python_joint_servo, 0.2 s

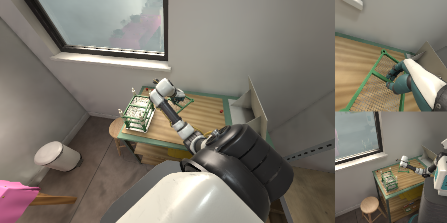R joints 15 18 102 -21 -111 73, 412 -429 201, 0 -1 -100, 7 -100 1, 6, tips 14 36 125, 24 57 126, 7 57 126, -10 42 57, -22 41 52. Torso joints 458. Base. Head -40 52. Camera 49 -53 754, 48 -40 -78, -64 -77 0
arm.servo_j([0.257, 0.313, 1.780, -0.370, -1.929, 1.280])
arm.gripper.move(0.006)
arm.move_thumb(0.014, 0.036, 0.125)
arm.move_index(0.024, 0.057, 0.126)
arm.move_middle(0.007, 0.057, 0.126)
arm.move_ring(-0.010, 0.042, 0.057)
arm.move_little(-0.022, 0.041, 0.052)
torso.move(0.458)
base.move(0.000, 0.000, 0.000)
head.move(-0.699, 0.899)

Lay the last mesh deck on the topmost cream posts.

arm.servo_j([0.371, 0.205, 1.766, -0.470, -1.926, 1.097])
arm.gripper.move(0.000)
arm.move_thumb(0.015, 0.045, 0.123)
arm.move_index(0.023, 0.053, 0.124)
arm.move_middle(0.006, 0.052, 0.123)
arm.move_ring(-0.011, 0.042, 0.057)
arm.move_little(-0.021, 0.040, 0.053)
